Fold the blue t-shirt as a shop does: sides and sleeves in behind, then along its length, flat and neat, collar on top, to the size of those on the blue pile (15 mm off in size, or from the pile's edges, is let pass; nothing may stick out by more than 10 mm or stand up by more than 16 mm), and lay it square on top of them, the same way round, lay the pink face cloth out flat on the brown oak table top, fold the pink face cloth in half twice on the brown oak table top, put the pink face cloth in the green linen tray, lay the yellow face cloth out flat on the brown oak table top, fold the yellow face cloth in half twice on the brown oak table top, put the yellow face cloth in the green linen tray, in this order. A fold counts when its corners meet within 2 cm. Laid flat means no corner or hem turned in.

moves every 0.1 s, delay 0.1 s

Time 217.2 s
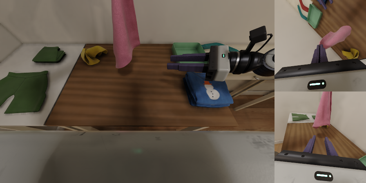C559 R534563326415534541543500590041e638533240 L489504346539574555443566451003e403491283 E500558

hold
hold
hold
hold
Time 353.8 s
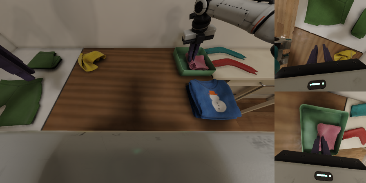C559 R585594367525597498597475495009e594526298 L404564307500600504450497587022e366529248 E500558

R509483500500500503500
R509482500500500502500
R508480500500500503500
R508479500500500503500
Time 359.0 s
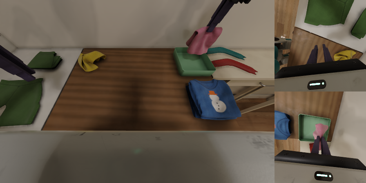C559 R589556375500599514501486599008e598511294 L404564307500600504450497587022e366529248 E500558

hold
hold
hold
hold
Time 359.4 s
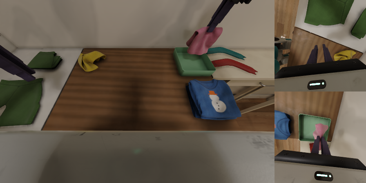C559 R590556375500599514501486599008e598511294 L404564307500600504450497587022e366529248 E500558

hold
hold
hold
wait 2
R498504501
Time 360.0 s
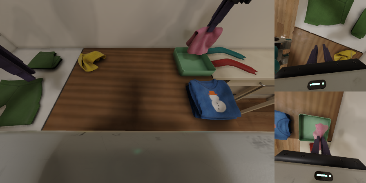C559 R590556375500599514501486599008e598511294 L404564307500600504450497587022e366529248 E500558

R497508501
R497511501e502501500
R498511501
R497511502
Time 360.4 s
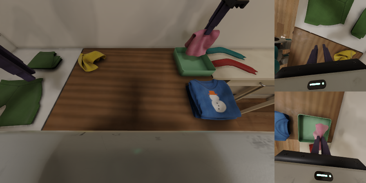C559 R588560375500599514501486599008e599512294 L404564307500600504450497587022e366529248 E500558

R498513503
R499513505501499500500
R499512506502499500500
R499512506503500500500
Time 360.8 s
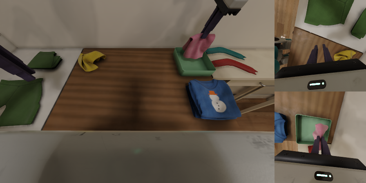C559 R588565377500599515500485599008e599515294 L404564307500600504450497587022e366529248 E500558

R499510507504500500500
R500508509505499500500
R500506510505499500500
R500504510504500500500
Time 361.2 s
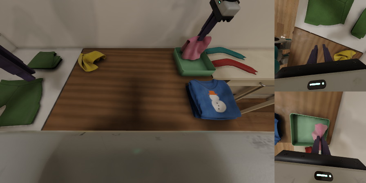C559 R588569380500598521500479598008e601517294 L404564307500600504450497587022e366529248 E500558

R500503509503500500500
R500505504
R500507497
R500508493
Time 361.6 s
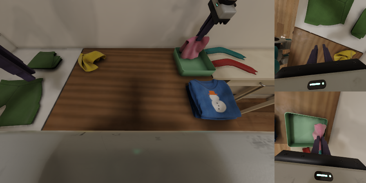C559 R588571383500597524500476597008e601519294 L404564307500600504450497587022e366529248 E500558

R500509493500500500500
R500509493
R500509492499500500500
R500509491
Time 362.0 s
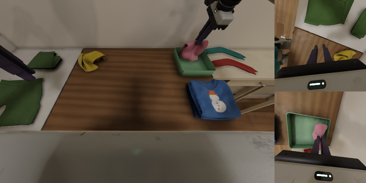C559 R587576379500597523501477597008e606521291 L404564307500600504450497587022e366529248 E500558

R500510491
R501511491499500500500
R500510491
R500510490
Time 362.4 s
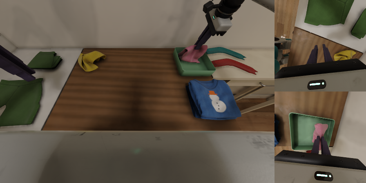C559 R588580375500597522501478597008e610523289 L404564307500600504450497587022e366529248 E500558

R500510489499499500500e508501494
R500511489e507500495
R500510490
R500510489
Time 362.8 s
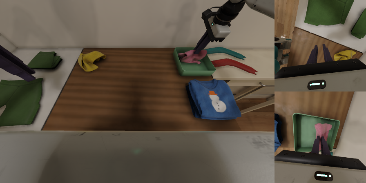C559 R587584371500598521500479598008e612524286 L404564307500600504450497587022e366529248 E500558

R500510488
R500510489499500500500
R500509489
R500508489
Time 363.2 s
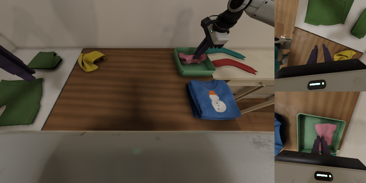C559 R588589366500598521501479598008e616526283 L404564307500600504450497587022e366529248 E500558

R500508488
R500509488
R500508489
R499507489
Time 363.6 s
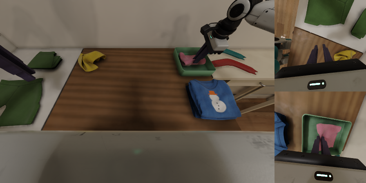C559 R588593361500598521501479598008e620527279 L404564307500600504450497587022e366529248 E500558

R499506489
R500506489
R500505490
R500504490
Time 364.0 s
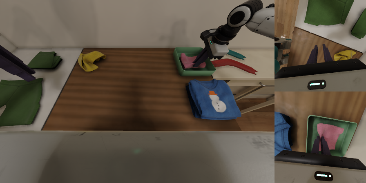C559 R587595356500598521501479598008e623528276 L404564307500600504450497587022e366529248 E500558

R500503491
hold
R500501498
hold
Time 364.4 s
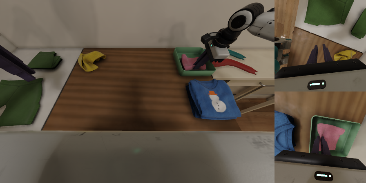C559 R587596353500598521501479598008e624529274 L404564307500600504450497587022e366529248 E500558

R500500500
R500499501
R500494504
R500489507
R500487508
